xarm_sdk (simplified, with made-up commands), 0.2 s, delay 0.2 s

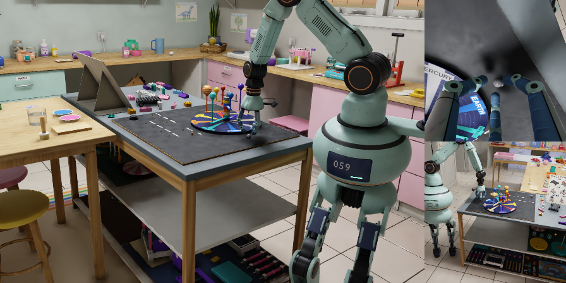R -93 -444 806, 3 0 -100, 100 -2 3, 32, tips 0 -24 147, 21 12 147, -20 12 146. Base. Camera 1372 286 1331, -80 -50 -34, -54 84 2
arm.set_servo_cartesian([-93.3, -444.0, 805.6, 178.2, -0.2, 88.7])
arm.set_gripper_position(192)
arm.move_thumb(0.0, -24.3, 146.7)
arm.move_index(21.2, 11.8, 147.0)
arm.move_middle(-20.5, 12.1, 146.4)
base.move(0.0, 0.0, 0.0)

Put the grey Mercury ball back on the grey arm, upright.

arm.set_servo_cartesian([-93.4, -445.3, 800.3, 178.0, -0.3, 89.1])
arm.set_gripper_position(190)
arm.move_thumb(0.0, -24.4, 146.8)
arm.move_index(21.1, 11.6, 147.0)
arm.move_middle(-20.3, 11.4, 146.6)
